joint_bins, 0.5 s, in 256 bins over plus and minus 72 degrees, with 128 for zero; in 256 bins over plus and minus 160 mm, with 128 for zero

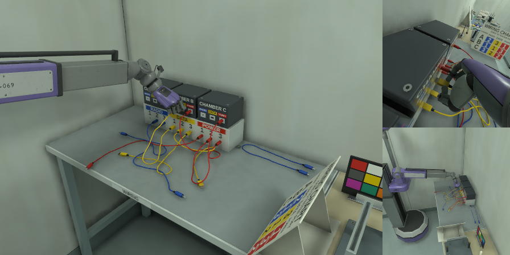R joints -9 79 245 -38 -65 110, 853 27 890, 34 10 -94, 15 -99 -5, 0, tips 19 34 105, 19 60 105, 7 32 72, -8 29 65, -17 31 58. Torso joints 714. Base. Camera 71 -849 1423, 62 63 -46, 70 -71 -2

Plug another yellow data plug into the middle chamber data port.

128 136 117 128 122 125 2 128 128 128 128 128 128 128 128 128 128 128 128 128 128 128 128 128 128 128
